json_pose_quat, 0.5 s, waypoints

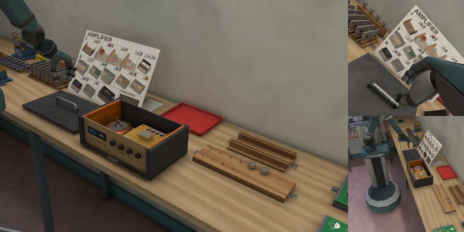R -14 489 152, 0 0 -100, -12 99 0, 34, tips 15 22 124, 21 71 125, 4 71 125. Base. Camera 1181 -202 722, -58 66 -48, 74 68 5
{"arm": {"position": [-0.014, 0.489, 0.152], "rotation": [0.002, -0.062, 0.998, 0.001], "gripper": 0.034, "thumb": [0.015, 0.022, 0.124], "index": [0.021, 0.071, 0.125], "middle": [0.004, 0.071, 0.125]}, "base": [0.000, 0.000, 0.000]}

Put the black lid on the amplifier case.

{"arm": {"position": [-0.015, 0.491, 0.056], "rotation": [-0.005, -0.054, 0.999, -0.001], "thumb": [0.015, 0.023, 0.124], "middle": [0.004, 0.072, 0.125]}, "base": [0.000, 0.000, -0.001]}
